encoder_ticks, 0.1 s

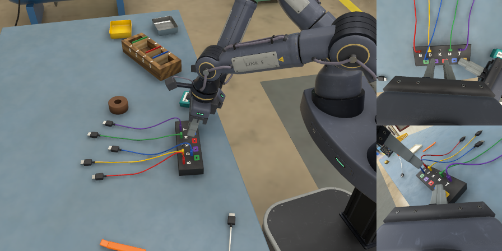R joints 44 44 25 112 86 30 39, 530 -193 893, 63 65 -42, 57 -76 -33, 0. L joints -40 61 -10 62 -13 56 18, 562 -120 950, 21 -9 -97, -37 -93 0, 21. Torso joints 509. Camera 810 616 1686, -22 -70 -68, -95 32 -1
2553,2547,2328,3322,3022,2386,2489,0,1595,2740,1938,2756,1901,2690,2258,21,509

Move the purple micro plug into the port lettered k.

2543,2559,2318,3315,3018,2362,2501,0,1545,2811,1921,2662,1911,2722,2355,21,507
